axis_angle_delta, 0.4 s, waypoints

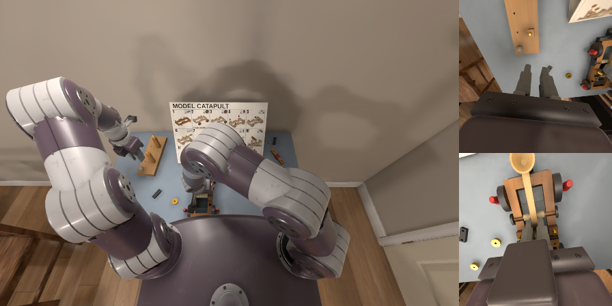R 310 118 55, 26 0 -97, 0 -100 0, 11. L 398 372 171, 0 -1 -100, -33 -94 1, 21. Base. Head 0 57. Camera 11 2 809, 54 0 -84, 0 -100 0

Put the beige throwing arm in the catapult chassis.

right position: 0.0 0.0 -0.1; rotation: -0.02 1.00 -0.08 0.2; gripper: 2.6
left position: 0.0 0.0 0.0
base: 0.0 0.0 0.0
